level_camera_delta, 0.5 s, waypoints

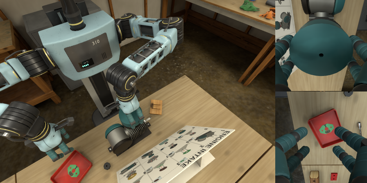R -310 507 150, 0 100 0, 54 0 -84, 41, tips 18 -29 131, 19 29 131, -19 28 131, -19 -29 131. L -64 500 266, 0 100 0, -54 0 84, 83, tips 19 50 131, 19 -49 131, -19 -50 132, -19 50 132. Base. Camera 723, -5 79 61, 100 7 0

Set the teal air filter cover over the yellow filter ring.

R500500500500500500501t500500500i500500500m500500500r500500500 L500512501500500500485t500489500i500519500m500517500r500482500 B500500500
